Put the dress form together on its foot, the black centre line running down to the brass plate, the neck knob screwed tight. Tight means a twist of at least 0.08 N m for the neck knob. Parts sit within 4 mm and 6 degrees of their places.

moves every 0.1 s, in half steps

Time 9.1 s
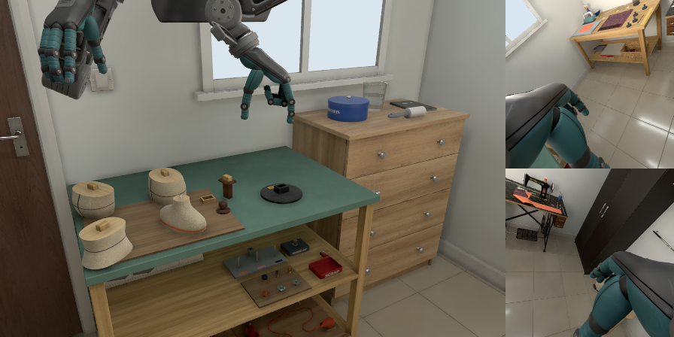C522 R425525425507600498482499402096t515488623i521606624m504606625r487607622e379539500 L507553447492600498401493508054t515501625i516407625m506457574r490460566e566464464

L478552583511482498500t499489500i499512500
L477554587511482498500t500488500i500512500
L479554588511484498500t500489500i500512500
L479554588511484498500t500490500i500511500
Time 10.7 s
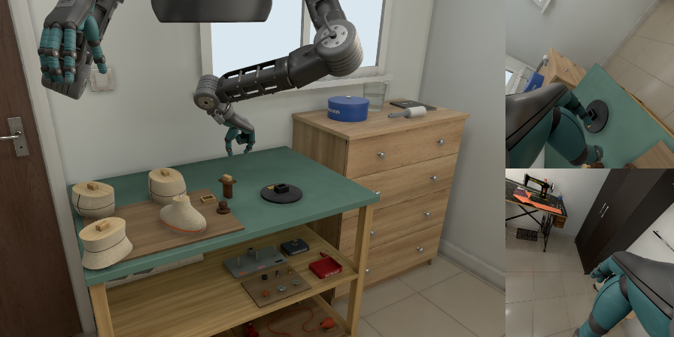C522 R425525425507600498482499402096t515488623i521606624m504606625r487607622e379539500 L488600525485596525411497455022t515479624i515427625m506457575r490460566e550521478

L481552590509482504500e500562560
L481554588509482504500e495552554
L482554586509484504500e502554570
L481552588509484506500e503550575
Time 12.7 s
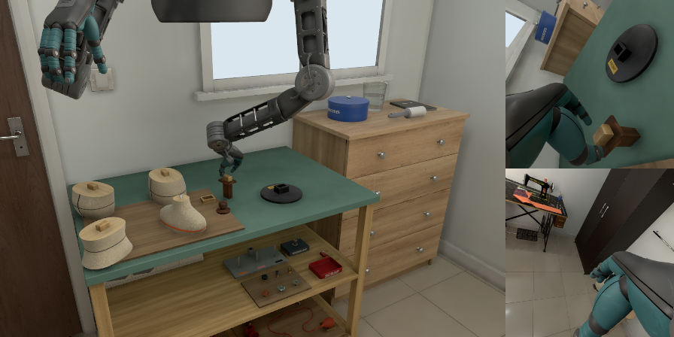C522 R425525425507600498482499402096t515488623i521606624m504606625r487607622e379539500 L475638573466588533429499429022t515479624i515427625m506457575r490460566e545547519

L500528498
L500518498t500495500i500503500
L500510500t500496500i500504500
hold
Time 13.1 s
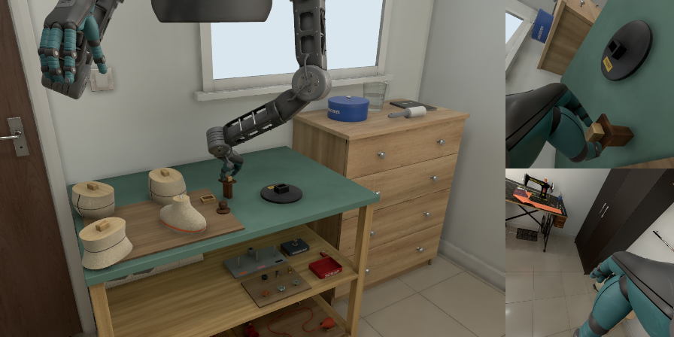C522 R425525425507600498482499402096t515488623i521606624m504606625r487607622e379539500 L475641572466588533429499429015t515473624i515431625m506457574r490460566e543548520

Li500504500
Lt500499500i500501500
Lt501493498i501506498m500500498r500500498
Lt500496500i500504500m500499500r500500499
Li500502501m500499500
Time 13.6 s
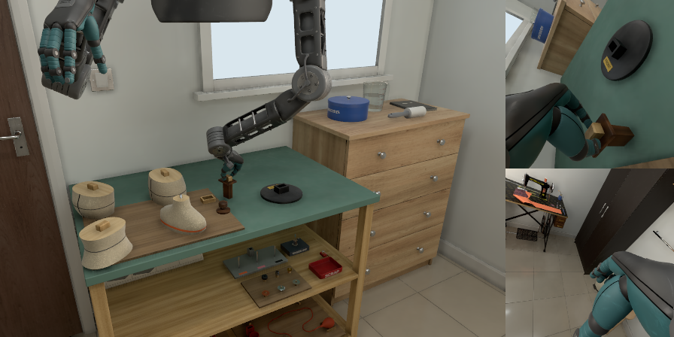C522 R425525425507600498482499402096t515488623i521606624m504606625r487607622e379539500 L475641572466588533429499429008t515469624i516436624m506457574r490460565e543548520

Lt500502501i500498501m500500501r500500501
Lt501495498i501504498m500500499r500500499
Lt502484495i502515495m500500497r500500497
Lt502482495i502516495
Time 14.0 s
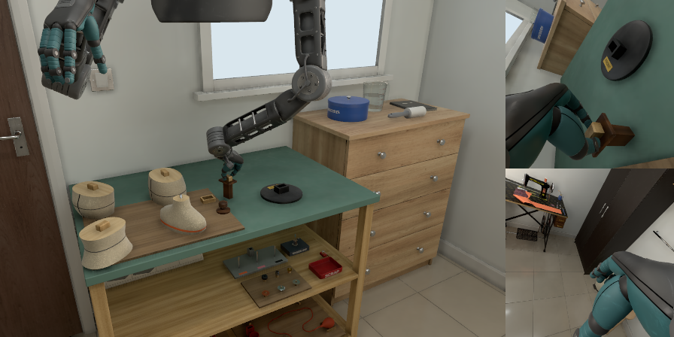C522 R425525425507600498482499402096t515488623i521606624m504606625r487607622e379539500 L475641572466588533429499429006t516467623i516437624m506456573r490460564e543548520

Lm500500497r500500497
Lt501485495m500500497r500500497
Li502515495m500500497
Lm500500497r500500497
hold
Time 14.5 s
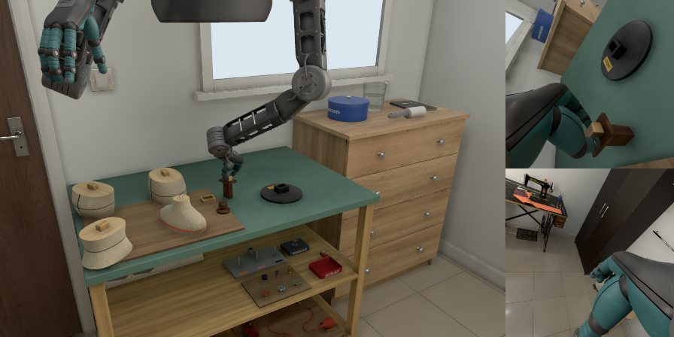C522 R425525425507600498482499402096t515488623i521606624m504606625r487607622e379539500 L475641572466588533429499429005t516466624i516437625m506456568r490460560e543548520

L500496500m500500497r500499497
L500472500
L500448500
L500438500m500500497r500499499
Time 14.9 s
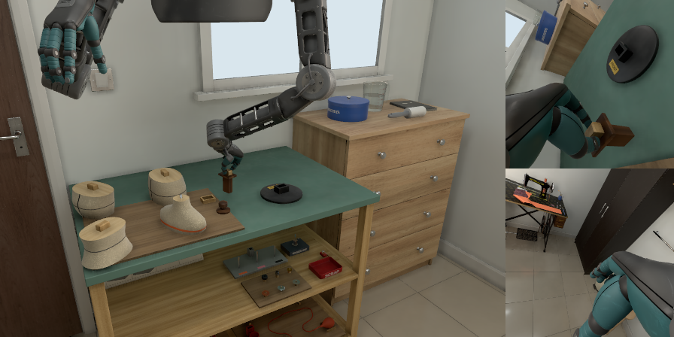C522 R425525425507600498482499402096t515488623i521606624m504606625r487607622e379539500 L475634572466588532429499429005t516466624i516437625m507456565r490459557e545547518

L500442500
L500464502
Lm500499499r500499499
hold
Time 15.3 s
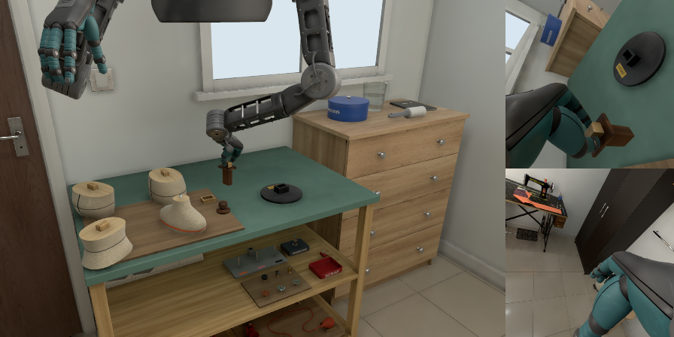C522 R425525425507600498482499402096t515488623i521606624m504606625r487607622e379539500 L475627572466588532429499429005t516466624i516437625m507455563r490458556e548546516

hold
B500500501
B499502508
B497505521
B496509537
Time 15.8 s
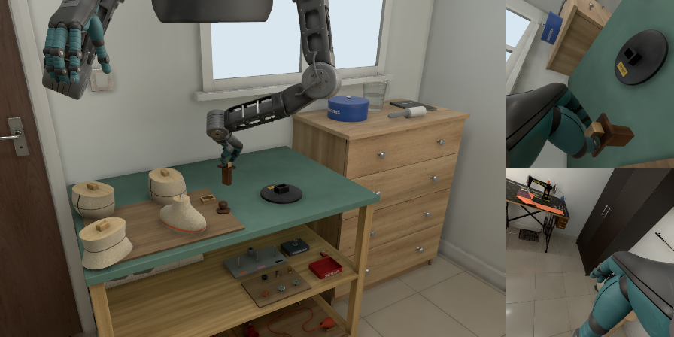C522 R429525425507600498485499401096t515488623i521606624m504606625r487607622e381539498 L475627573465588532431499427005t516466624i516437625m507455562r490457556e550546519

B496513550
B495516560
B494518567
B495519571
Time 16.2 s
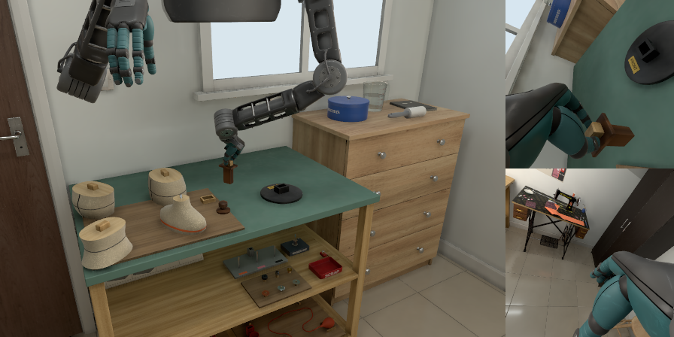C522 R456525422507600499503499400096t515488623i521606624m504606625r487607622e397539486 L476627576460588525445499416005t516466624i516437625m507455562r490457556e559546536

B496519571
B497518567
B499516559
B500513548
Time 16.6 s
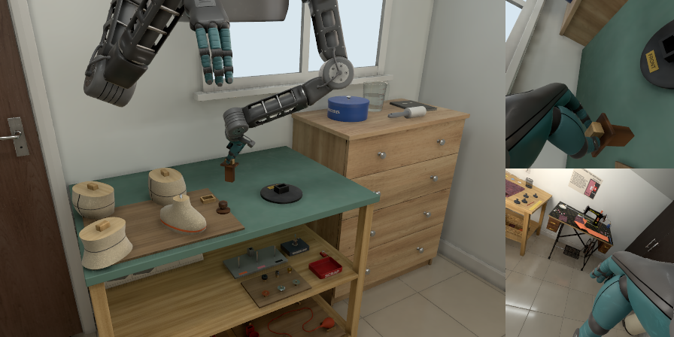C522 R490525424507600501523499403096t515488623i521606624m504606625r487607622e418539474 L477627579456588517463499407005t516466624i516437625m507455562r490457556e567546556

B500509535
B500505520
hold
hold
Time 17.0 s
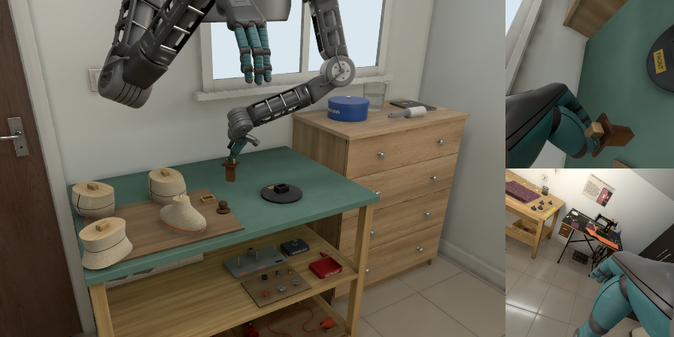C522 R501525426507600501530499405096t515488623i521606624m504606625r487607622e426539471 L478627580455588513470499405005t516466624i516437625m507455562r490457556e569546563

L516498500500492500500 B500500500
L537498500500482500500
L559498502500472500500
L566496501500468500500
